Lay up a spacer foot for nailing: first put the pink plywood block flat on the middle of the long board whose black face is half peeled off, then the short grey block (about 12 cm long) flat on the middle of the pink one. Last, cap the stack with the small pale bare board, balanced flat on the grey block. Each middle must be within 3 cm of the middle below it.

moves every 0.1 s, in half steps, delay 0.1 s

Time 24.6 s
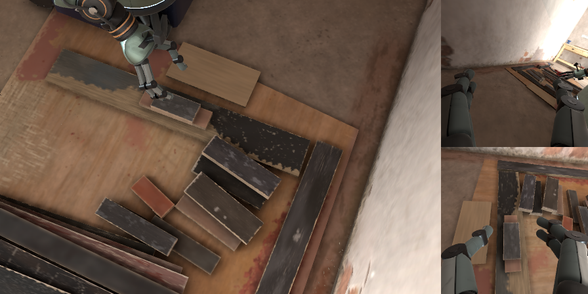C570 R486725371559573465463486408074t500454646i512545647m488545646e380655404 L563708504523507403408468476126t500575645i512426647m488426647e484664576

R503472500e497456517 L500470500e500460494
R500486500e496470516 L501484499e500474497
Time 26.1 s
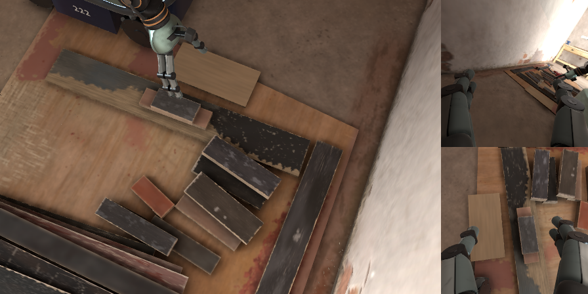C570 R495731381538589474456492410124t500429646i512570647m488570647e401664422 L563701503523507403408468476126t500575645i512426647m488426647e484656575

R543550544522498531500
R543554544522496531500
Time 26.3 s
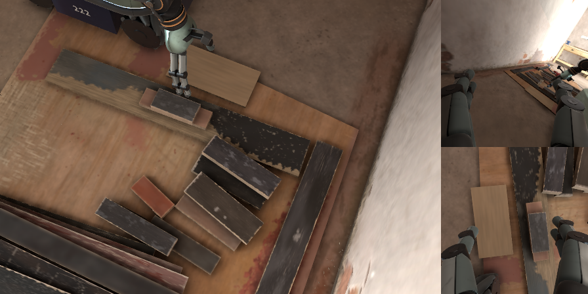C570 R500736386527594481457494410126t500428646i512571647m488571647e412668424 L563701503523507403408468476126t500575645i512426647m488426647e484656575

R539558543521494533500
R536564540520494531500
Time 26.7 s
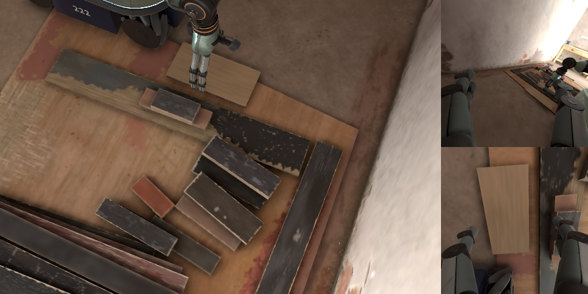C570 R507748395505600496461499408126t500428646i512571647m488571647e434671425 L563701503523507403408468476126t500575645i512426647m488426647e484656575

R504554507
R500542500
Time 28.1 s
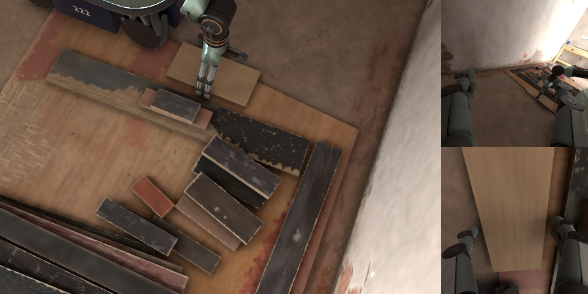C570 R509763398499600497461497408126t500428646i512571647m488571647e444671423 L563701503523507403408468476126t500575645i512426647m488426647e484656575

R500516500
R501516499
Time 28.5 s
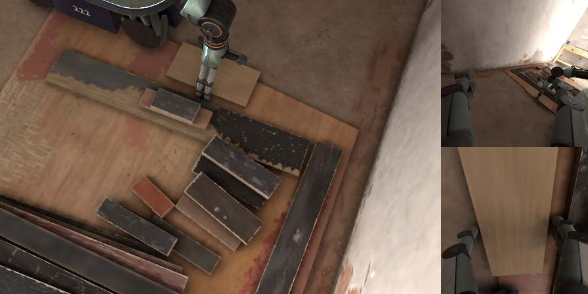C570 R509765398499600497461496408126t500428646i512571647m488571647e445671422 L563701503523507403408468476126t500575645i512426647m488426647e484656575

R500504500
Ri500499500
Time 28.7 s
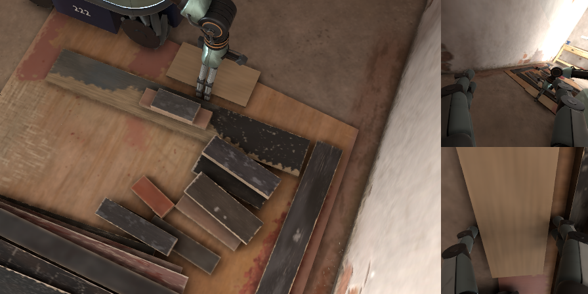C570 R509765398499600496461496408126t500428646i512572647m488572647e445671422 L563701503523507403408468476126t500575645i512426647m488426647e484656575

hold
hold
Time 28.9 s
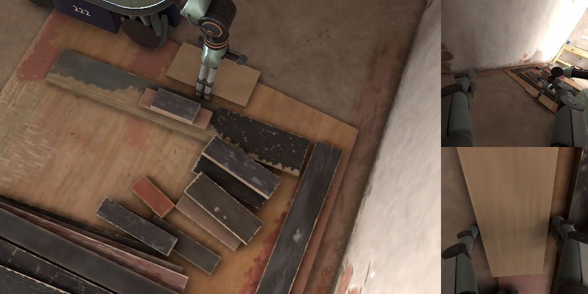C570 R509765398499600496461496408126t500428646i512571647m488571647e445671422 L563701503523507403408468476126t500575645i512426647m488426647e484656575

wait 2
Rt500503500i500496500m500497500
Rt500512500i500488500m500488500
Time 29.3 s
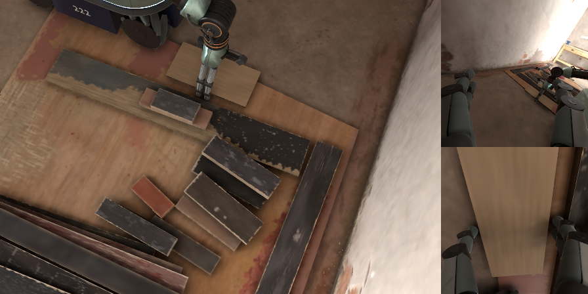C570 R509765398499600497461496408126t500428646i512571646m488571647e445671422 L563701503523507403408468476126t500575645i512426647m488426647e484656575

Rt500506501i500496501m500496501
Rt500512503i500490503m500490503
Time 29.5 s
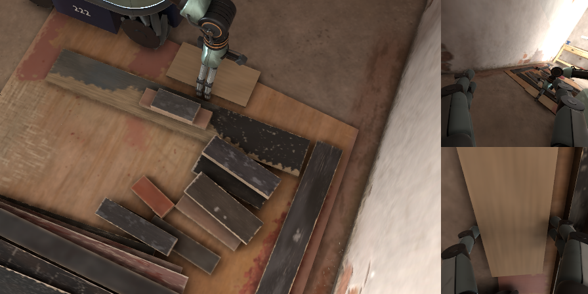C570 R509765398499600496461496408114t500434646i512565647m488566647e445671422 L563701503523507403408468476126t500575645i512426647m488426647e484656575

R501506501t500519503i500485503m500485503
Rt500524502i500480503m500480503
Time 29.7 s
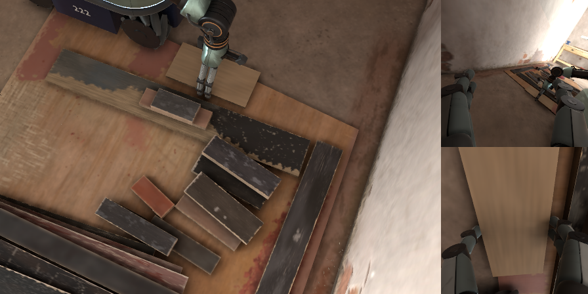C570 R509765398499600496461496408110t500437647i512564648m488565648e445671422 L563701503523507403408468476126t500575645i512426647m488426647e484656575

R501506501
R501492501i500480502m500480502
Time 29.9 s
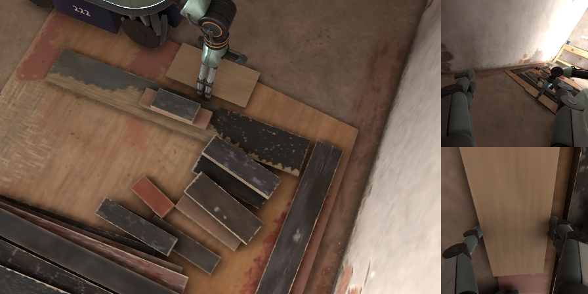C570 R509765398499600496461496408108t500439648i512564648m488564648e445671422 L563701503523507403408468476126t500575645i512426647m488426647e484656575

R500472500
R496450482500502497500t500522501m500481502
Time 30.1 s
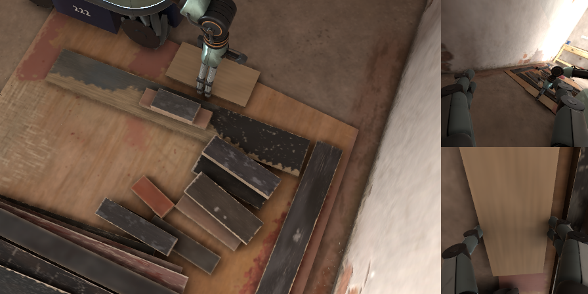C570 R509763398499600497461496408108t500438647i512563648m488563648e445671422 L563701503523507403408468476126t500575645i512426647m488426647e484656575

R488438462500504497500
R479438439500504497500
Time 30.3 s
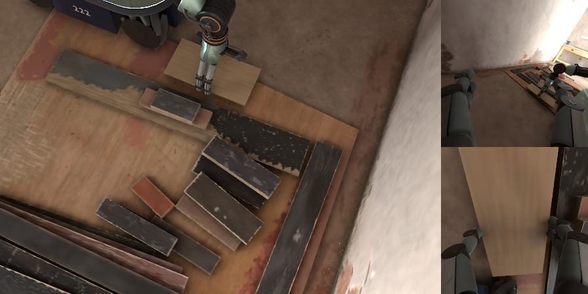C570 R509757395500600496460497408108t500438647i512562648m488562648e442671423 L563701503523507403408468476126t500575645i512426647m488426647e484656575

R470446426500504497500
R455460423
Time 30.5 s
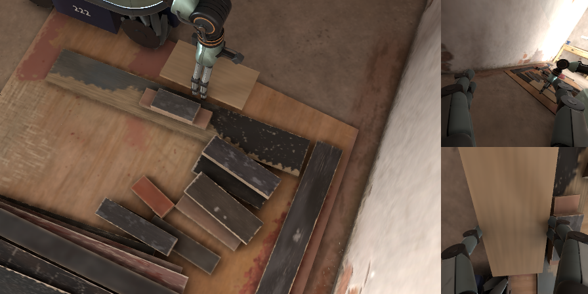C570 R506750389501600496459497409108t500438647i512562648m488562648e437672420 L563701503523507403408468476126t500575645i512426647m488426647e484656575

R444472429499498499500
R433486437499494501500
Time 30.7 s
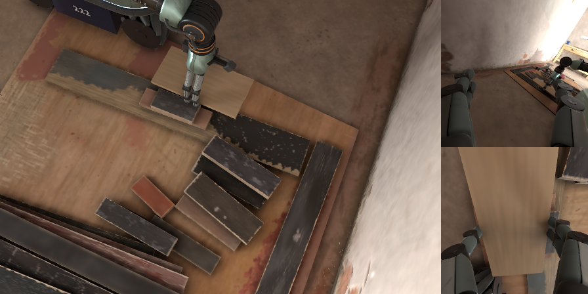C570 R501746381502600496458497409108t500438647i512562648m488562648e431671413 L563701503523507403408468476126t500575645i512426647m488426647e484656575

R427500448500492503500
R440518464500494503500
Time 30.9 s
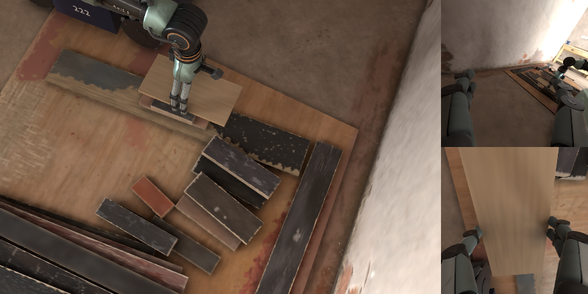C570 R493744375501600496460496408108t500438647i512562648m488562648e424670407 L563701503523507403408468476126t500575645i512426647m488426647e484656575

R454532476500496503500
R476538487
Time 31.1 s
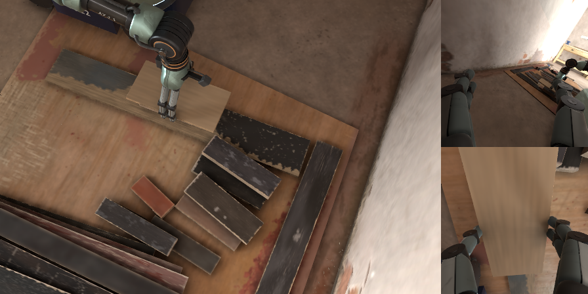C570 R486747371500600496463496407108t500438647i512562648m488562648e417668402 L563701503523507403408468476126t500575645i512426647m488426647e484656575

R493534496
R501524501
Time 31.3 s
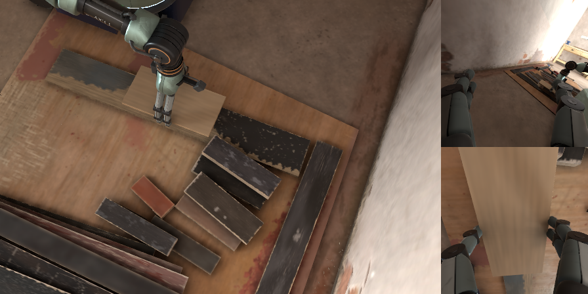C570 R485750370500600496463496407108t500438647i512562648m488562648e417668402 L563701503523507403408468476126t500575645i512426647m488426647e484656575

hold
hold
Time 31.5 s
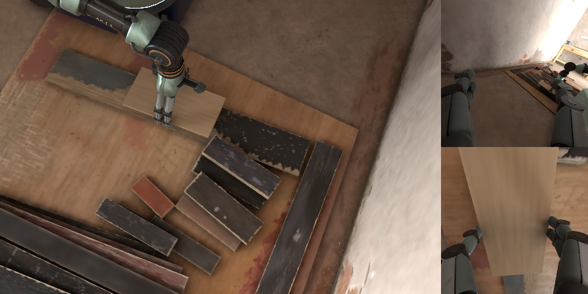C570 R485752371500600496463496407108t500438647i512562648m488562648e418668403 L563701503523507403408468476126t500575645i512426647m488426647e484656575

hold
R501504499
R503508497501500501500
R504512496
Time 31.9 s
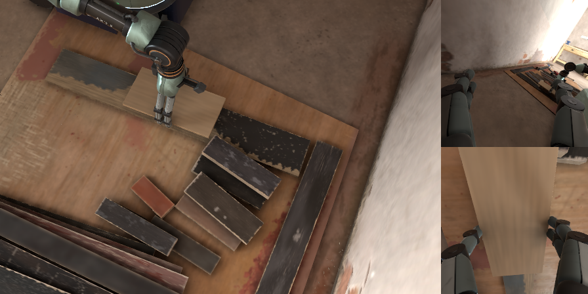C570 R485752371500600496463496407108t500438647i512562648m488562648e418668403 L563701503523507403408468476126t500575645i512426647m488426647e484656575

R503514497
R500514500
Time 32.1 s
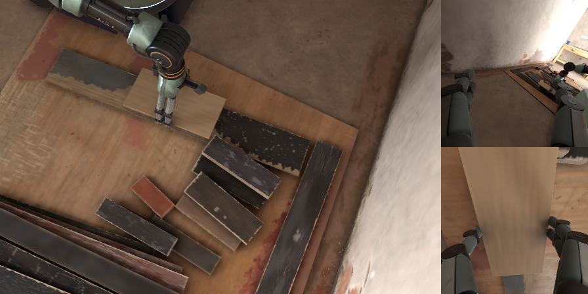C570 R486753370499600496463496407108t500438647i512562648m488562648e420668402 L563701503523507403408468476126t500575645i512426647m488426647e484656575

R500514500
R500516500
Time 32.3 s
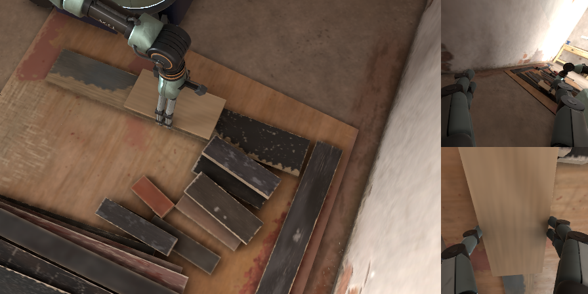C570 R486754370499600496463496407108t500438647i512562648m488562648e420669403 L563701503523507403408468476126t500575645i512426647m488426647e484656575

R501516499
R500502500
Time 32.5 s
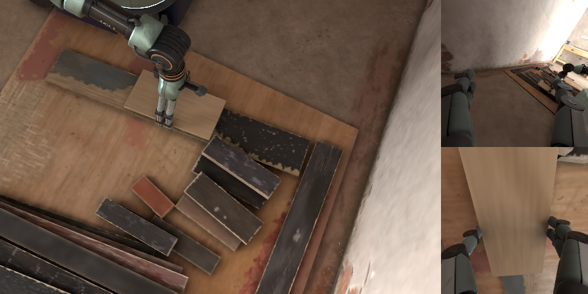C570 R486754370500600496463496407108t500438647i512562648m488562648e420669403 L563701503523507403408468476126t500575645i512426647m488426647e484656575

R500502500
hold
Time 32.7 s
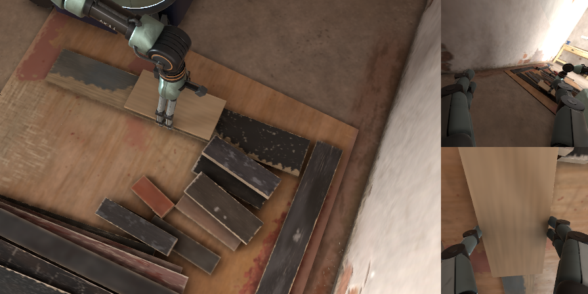C570 R486754370499600496463496407108t500438647i512562648m488562648e420669403 L563701503523507403408468476126t500575645i512426647m488426647e484656575

hold
hold
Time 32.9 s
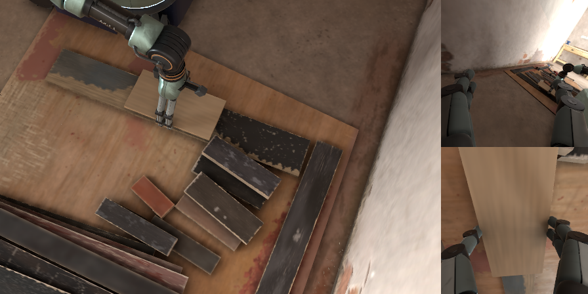C570 R486754370499600496463496407108t500437647i512562648m488562648e420669403 L563701503523507403408468476126t500575645i512426647m488426647e484656575

hold
Rt500520502i500485502m500486502
Rt500508501i500494501m500494501
R500502500t500499500i500501500m500501500
R500500500t500498500i500502500m500502500
Rt500497500i500503500m500503500
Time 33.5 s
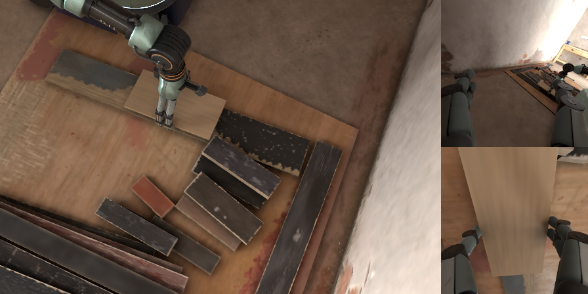C570 R486754370499600496463496407111t500436647i512563647m488564648e420669403 L563701503523507403408468476126t500575645i512426647m488426647e484656575

R501498499t500497500i500504500m500504500
R500482500500498503500t500494501i500507500m500507500
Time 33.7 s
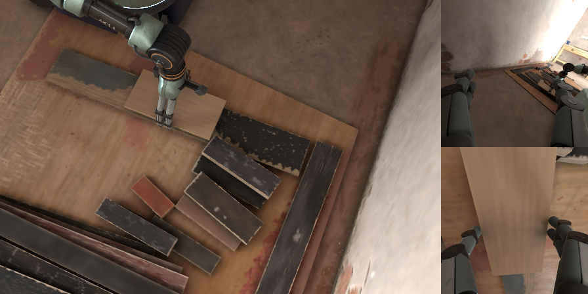C570 R486753370500600496463496407116t500434647i512566647m488566648e420669403 L563701503523507403408468476126t500575645i512426647m488426647e484656575

R499464499500500500500t500494500i500507500m500507500
R497448494494502491500t500493499m500505499
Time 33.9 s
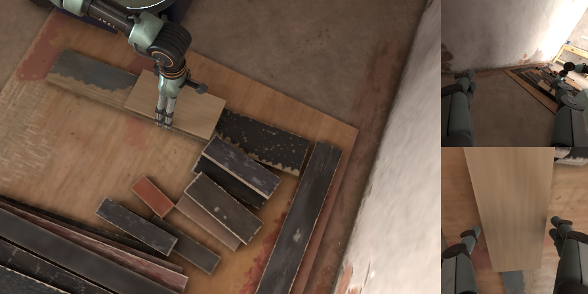C570 R486751371499600496464496407123t500430647i512570647m488570647e420668403 L563701503523507403408468476126t500575645i512426647m488426647e484656575

R496442490490504482500i500502499
R494446489486504474500
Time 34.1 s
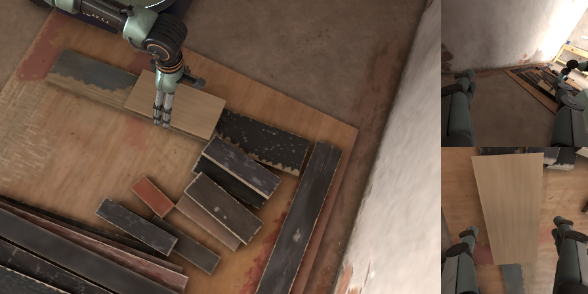C570 R486744370503600493462495408126t500426646i512573647m488573647e416667401 L563701503523507403408468476126t500575645i512426647m488426647e484656575

R492452486485504470500
R492456486486502469500i500501500
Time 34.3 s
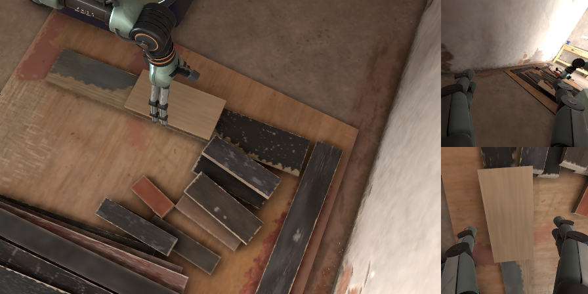C570 R485738368513598487460494409126t500425646i512573647m488573647e408664400 L563701503523507403408468476126t500575645i512426647m488426647e484656575

R493460487486502469500
R492462489488500467500
